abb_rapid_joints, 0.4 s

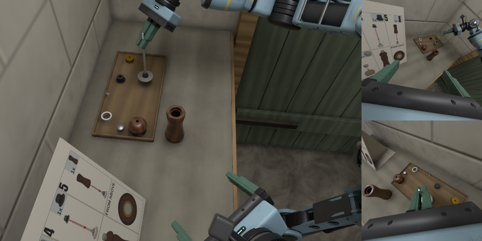R joints 60 50 -20 73 -94 73 -50, 609 -421 174, 46 52 -72, 75 -67 0, 4. L joints 47 27 -22 141 -127 86 23, 414 81 280, 47 -68 -56, -68 -68 25, 110. Torso joints 451. Base. Camera 462 279 766, 2 -60 -80, -99 -9 5
T_ROB_R: MoveAbsJ [59.9,50.2,-19.9,73.2,-93.6,73.3,-50.3], vmax, fine, tool0;
T_ROB_R: g_MoveTo 4.4;
T_ROB_L: MoveAbsJ [46.7,27.4,-21.8,141.3,-127.0,85.9,23.5], vmax, fine, tool0;
T_ROB_L: g_MoveTo 110.0;
Set_torso [450.5];
Set_base [0.0,0.0,0.0];

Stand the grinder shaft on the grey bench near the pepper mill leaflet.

T_ROB_R: MoveAbsJ [42.6,58.3,-12.2,97.6,-92.4,68.4,-37.5], vmax, fine, tool0;
T_ROB_R: g_MoveTo 0.0;
